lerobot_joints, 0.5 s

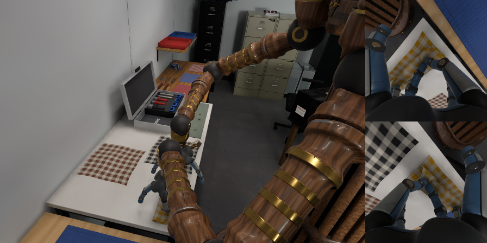R joints 35 58 -114 107 52 -79 -7, 495 -30 880, 0 0 -100, 1 100 0, 0, tips 0 -10 180, 116 0 177, 0 9 180, -116 0 177. L joints 56 53 -115 112 46 -85 -23, 494 140 880, -1 0 -100, 0 100 0, 0, tips 0 9 180, 116 0 177, 0 -9 179, -115 0 177. Torso joints 535. Base. Camera 363 699 1640, 14 -84 -53, -98 -20 6
{"right_j1.pos": 35.1, "right_j2.pos": 58.5, "right_j3.pos": -114.4, "right_j4.pos": 107.1, "right_j5.pos": 52.0, "right_j6.pos": -79.5, "right_j7.pos": -7.0, "right_grip.pos": 0, "right_thumb_x.pos": 0.0, "right_thumb_y.pos": -10.1, "right_thumb_z.pos": 180.0, "right_index_x.pos": 115.7, "right_index_y.pos": 0.0, "right_index_z.pos": 177.3, "right_middle_x.pos": 0.0, "right_middle_y.pos": 8.8, "right_middle_z.pos": 179.6, "right_ring_x.pos": -115.6, "right_ring_y.pos": 0.1, "right_ring_z.pos": 177.2, "left_j1.pos": 55.5, "left_j2.pos": 52.7, "left_j3.pos": -115.3, "left_j4.pos": 112.3, "left_j5.pos": 46.2, "left_j6.pos": -85.4, "left_j7.pos": -22.7, "left_grip.pos": 0, "left_thumb_x.pos": 0.0, "left_thumb_y.pos": 8.9, "left_thumb_z.pos": 179.8, "left_index_x.pos": 115.6, "left_index_y.pos": 0.0, "left_index_z.pos": 176.6, "left_middle_x.pos": -0.2, "left_middle_y.pos": -9.1, "left_middle_z.pos": 179.4, "left_ring_x.pos": -115.1, "left_ring_y.pos": 0.0, "left_ring_z.pos": 177.1, "t1.pos": 535.3, "forward.pos": 0.0, "left.pos": 0.0, "turn_left.pos": 0.0}

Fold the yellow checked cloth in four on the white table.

{"right_j1.pos": 34.3, "right_j2.pos": 59.7, "right_j3.pos": -111.9, "right_j4.pos": 105.7, "right_j5.pos": 54.3, "right_j6.pos": -80.1, "right_j7.pos": -9.0, "right_grip.pos": 0, "right_thumb_x.pos": 0.0, "right_thumb_y.pos": 13.2, "right_thumb_z.pos": 165.0, "right_index_x.pos": 116.1, "right_index_y.pos": 0.0, "right_index_z.pos": 177.2, "right_middle_x.pos": 0.0, "right_middle_y.pos": -22.5, "right_middle_z.pos": 157.6, "right_ring_x.pos": -115.2, "right_ring_y.pos": 0.2, "right_ring_z.pos": 176.6, "left_j1.pos": 53.9, "left_j2.pos": 53.6, "left_j3.pos": -112.3, "left_j4.pos": 111.5, "left_j5.pos": 47.7, "left_j6.pos": -86.3, "left_j7.pos": -23.6, "left_grip.pos": 0, "left_thumb_x.pos": 0.0, "left_thumb_y.pos": -14.2, "left_thumb_z.pos": 164.9, "left_index_x.pos": 115.2, "left_index_y.pos": 0.0, "left_index_z.pos": 176.7, "left_middle_x.pos": -0.1, "left_middle_y.pos": 22.6, "left_middle_z.pos": 156.6, "left_ring_x.pos": -115.1, "left_ring_y.pos": 0.0, "left_ring_z.pos": 177.0, "t1.pos": 535.3, "forward.pos": 0.0, "left.pos": -0.2, "turn_left.pos": 0.0}
